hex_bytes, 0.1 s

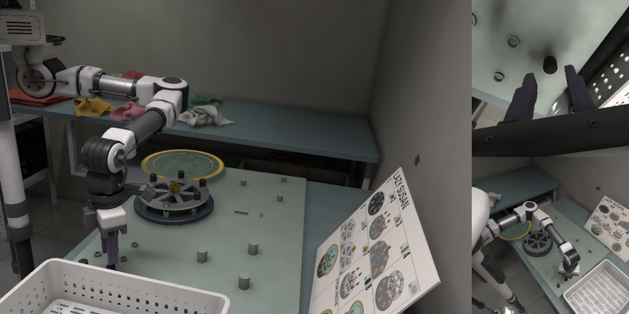R -235 506 694, 0 100 0, 52 0 -85, 36. Base. Camera 579, 2 36 93, 100 -7 0

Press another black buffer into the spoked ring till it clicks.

7FE7FF8488018007F1AD5800800800
